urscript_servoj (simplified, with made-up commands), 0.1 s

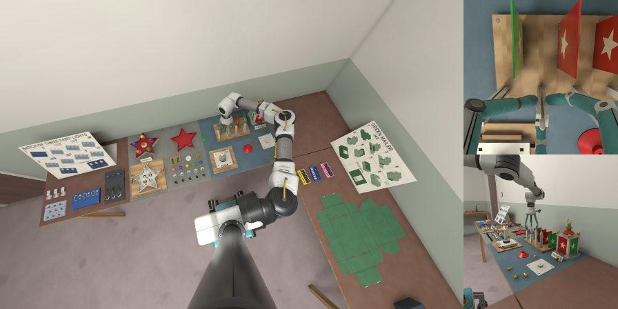R joints 85 32 -103 69 -89 73 -22, 619 -152 106, 1 0 -100, -50 -87 0, 12, tips 0 -11 199, 12 8 199, -11 7 199. Torso joints 429. Base. Camera 38 -23 1148, 34 -10 -93, -28 -96 0
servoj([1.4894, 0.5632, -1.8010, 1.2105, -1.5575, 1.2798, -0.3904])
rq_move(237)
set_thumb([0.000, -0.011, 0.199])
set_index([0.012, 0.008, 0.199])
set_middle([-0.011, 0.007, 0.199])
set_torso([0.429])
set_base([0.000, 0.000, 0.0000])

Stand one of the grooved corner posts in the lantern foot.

servoj([1.5240, 0.5757, -1.7905, 1.2388, -1.5464, 1.3154, -0.3797])
rq_move(255)
set_thumb([0.000, -0.003, 0.196])
set_index([0.002, 0.000, 0.194])
set_middle([-0.001, 0.002, 0.195])
set_base([0.000, 0.000, 0.0001])
